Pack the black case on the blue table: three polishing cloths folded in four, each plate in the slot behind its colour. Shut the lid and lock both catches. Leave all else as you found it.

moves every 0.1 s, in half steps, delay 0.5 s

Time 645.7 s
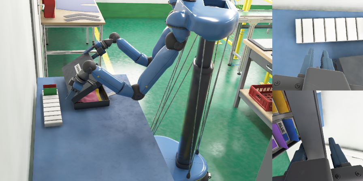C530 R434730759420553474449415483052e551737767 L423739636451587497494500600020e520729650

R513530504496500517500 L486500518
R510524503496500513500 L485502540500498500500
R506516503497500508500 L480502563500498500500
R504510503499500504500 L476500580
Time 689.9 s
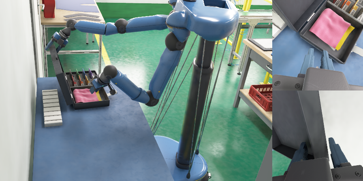C530 R376716740439577480427436476052e492669758 L458735655458579544572500569020e542738649

hold
L500500500
L500502500
hold
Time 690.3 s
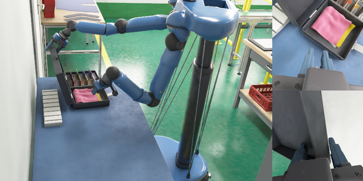C530 R376717740439577480427436476052e492669758 L459735652457579544571500570020e544738649

hold
hold
R502502502
R506504501
R508504503
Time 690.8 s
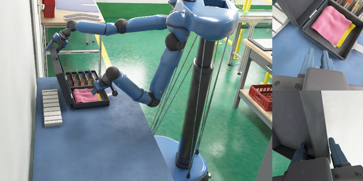C530 R376717740439577480427436476052e492669758 L459736652457579544571500570020e544738649

R510502503
R515500504499500496500
R519498506501500496500
R523496509501500494500 L502498500
R530494510501500494500
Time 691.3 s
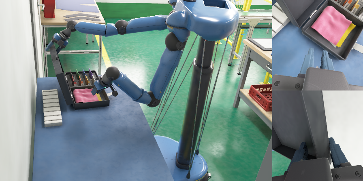C530 R377718740439577480427436476052e493673758 L459736652457579544571500570020e544738649

R534492512503500492500
R540490513503500492500
R546490514503500490500
R548488516503500490500
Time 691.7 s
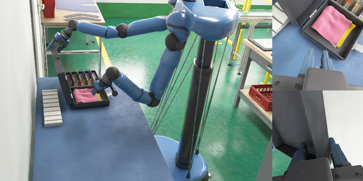C530 R379717741440577481427437476052e494678758 L459736652457579544571500570020e544738649

R551490518503500492500
R551492518
R550494516
R550494516
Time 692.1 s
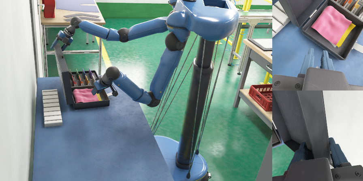C530 R386714743444580482424441475052e497686759 L459735652457579544571500570020e544738649

R548496516
R546498516
R544502515498500500500
R542506515499500504500
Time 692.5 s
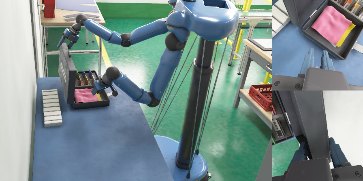C530 R398712747448584483420445474052e502697761 L459735652457579544571500570020e544738649

R540510513497500510500
R538512513496500513500
R538516513494500515500
R538518513494500517500
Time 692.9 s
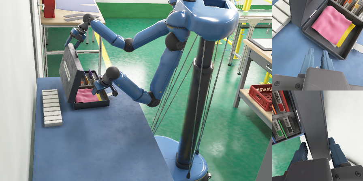C530 R408711750448584483420445474052e507704762 L459735652457579544571500570020e544738649

R536522512494500517500 L500500500
R536524512494500515500
R536528512496500515500
R536530512496498517500
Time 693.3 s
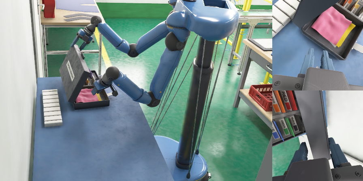C530 R417713753442580481424439475052e515714764 L459735652457579544571500570020e544738649

R536532512494498517500
R534534512492500517500
R532536510492500519500
R529536508495500521500
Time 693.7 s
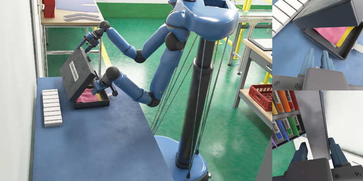C530 R425718756433570478433429478052e528725767 L459736652457579544571500570020e544738649

R527536509495500521500
R525538507493500521500
R521540507493500521500
R521540507492500519500
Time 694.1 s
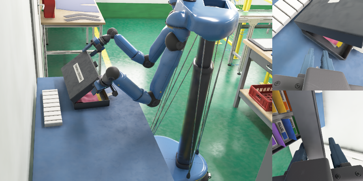C530 R433725759424560475443420481052e544734768 L459736652457579544571500570020e544738649

R517536506494500517500
R513534504496500517500
R511530505496502515500
R510526503495502511500
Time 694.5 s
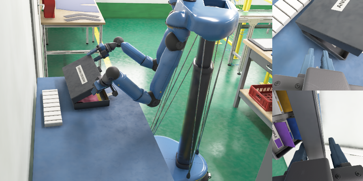C530 R439733760416546472456411485052e561739767 L459736652457579544571500570020e544738649

R506518501497500508500
R504514501497500506500
R502510502499500504500
R502508500
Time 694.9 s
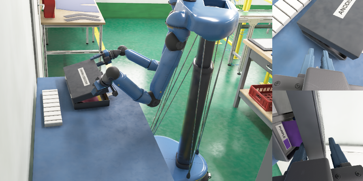C530 R443742762410532470469405489052e572741766 L459735652457579544571500570020e544738649

hold
hold
hold
R502502500 L500500500500500500494
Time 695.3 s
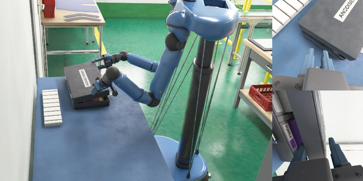C530 R444746762408525470476403493052e577741765 L459735652457579544571500570020e544738649

R504504501
R504508501
R506508501 L502498500
R506508501 L502498500500500500495
R504508501 L500498502
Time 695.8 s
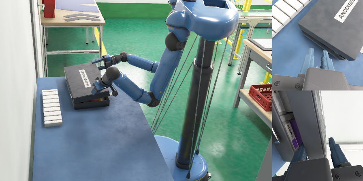C530 R445748762408525470477403492052e577741765 L459736652457579544571500570020e544738649

R504508501 L498500516500500500497
R504506501 L496500533
L494500549498502500500
R502500502 L494500563
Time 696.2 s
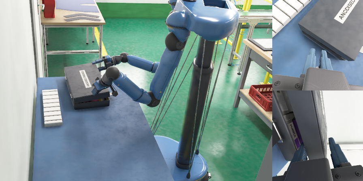C530 R445749762408525470477403492052e578741765 L459736652457579544571500570014e544738649

R506498503 L492500567500502498500
R510496503 L492498567500502498500
R512496502 L492498567
R513496504 L492498567498502500500
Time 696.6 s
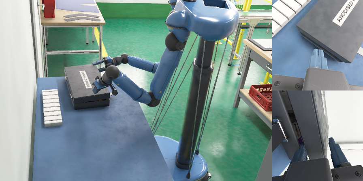C530 R446751763408525470477403492052e579741765 L459736656457579544571500570000e544738650

R513496504 L492498566
R513494504 L492498566500502500500
R513494504 L492500567500504498500
R512496502 L492500567
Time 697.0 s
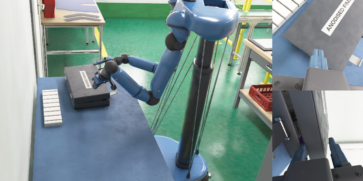C530 R447751763408525470477403492052e580741765 L457736670459580543572500569000e543738654

R514498502 L492506566500504500500
R517496506 L490514564500506500500
R523494509 L488516564500508500500
R529492508 L490518564500508498500
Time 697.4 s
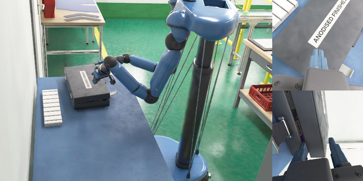C530 R450751764408525470477403492052e582741764 L455736685459581543573500568000e542738658

R531490508 L490518564500508498500
R530490510 L490518562500508500500
R523494509 L492514551500506500500
R517494506 L495510537500504500500
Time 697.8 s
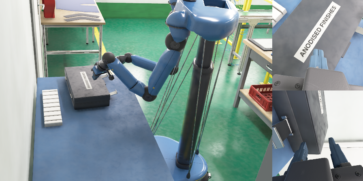C530 R453750765408525470477403492052e585741764 L453737700461581544575500566000e539737663

L496506519
L499502504500502500500
hold
L500498500
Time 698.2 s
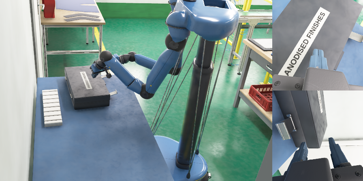C530 R461748768408525470477403492052e591741761 L451742716465582546580500560000e536735668

hold
hold
hold
hold
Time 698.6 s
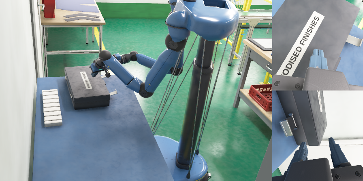C530 R462747768408525470477403492052e592741761 L450743720466582546581500559000e535735669

hold
R512504497502500498494 L502504500
R522508495501500494500 L502510500
R531510492503500492500 L500514500
R539514489505500489500 L500516500
R541516487504500487494 L500514500
R538518485504500487500 L500512500
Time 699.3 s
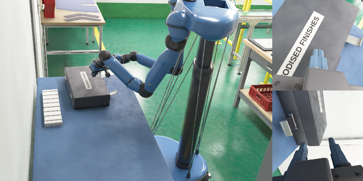C530 R462747768408525470477403492052e592741761 L450743720466582546581500559000e535735669

R532522480504500485494 L500510500
R525528477504500483500 L500510500
R523530475504500485494 L500510500
R521532475504500485500 L500512500
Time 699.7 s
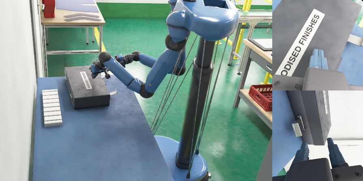C530 R470750766410532471469405490040e599739759 L450747720466582546581500559000e536736669

R506536481503500490494 L500514500
R487536490503498494500 L500516500
R473530491501498496494
R466520490
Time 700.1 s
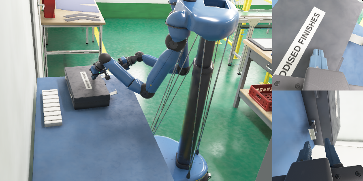C530 R476755762414542472460409487034e604738759 L450748720466582547581500559000e537736668

R466510490500500500494
R473506491
R479512493500500498497 L502516502
R485512494499500496500
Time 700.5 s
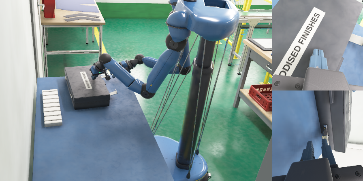C530 R478762758417549473453413484022e605738761 L450748720465581547581500559000e537736668

R489518495499500494497
hold
hold
hold
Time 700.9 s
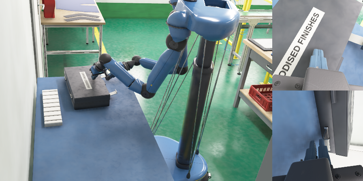C530 R473764756417549473454413484009e600739762 L450748720465581546580501559000e537736668

hold
hold
R502514500 L500512502
R510508503 L500510502
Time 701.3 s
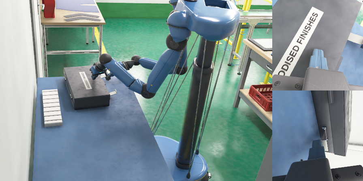C530 R472763756416548473454412485000e599739762 L450748720464581546580501559000e537736668

R515500504 L500508500
R519496506
R515502506 L500508500
R506510503
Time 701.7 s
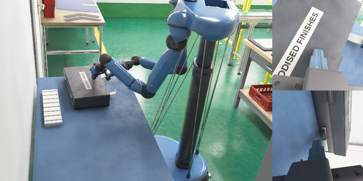C530 R472763756416548473455412485000e599739762 L450748720464581547581501559000e537736668

R496512501
R490510497
R485506496
R483502494
